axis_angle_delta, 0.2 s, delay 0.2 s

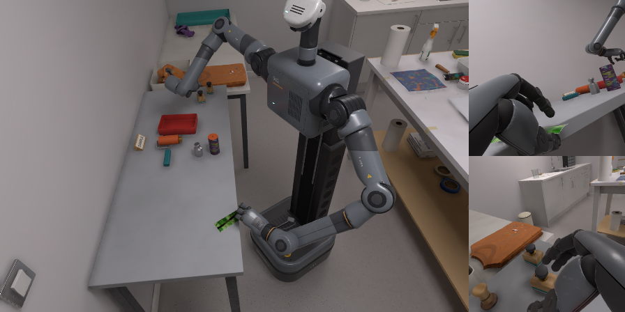R 258 -675 1023, -9 -70 -71, -99 13 0, 59, tips 17 9 124, 27 84 125, 6 85 124, -13 40 67. L 421 119 890, 2 -81 -59, -44 52 -73, 12, tips 16 -27 124, 25 -67 125, 6 -44 75, -13 -40 67. Base. Camera 772 718 1873, -35 -63 -69, -84 53 -6

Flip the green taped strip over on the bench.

right position: 0.0 0.0 0.0; gripper: 6.0; thumb: 0.0 -0.1 0.0; index: 0.0 0.0 0.0; middle: 0.0 0.0 0.0; ring: 0.0 0.0 0.0
left position: 0.1 0.0 0.8; gripper: 0.1; thumb: 0.0 -0.8 0.0; index: -0.1 0.8 0.0; middle: 0.0 0.0 0.0; ring: 0.0 0.0 0.0
base: 0.0 0.0 0.0
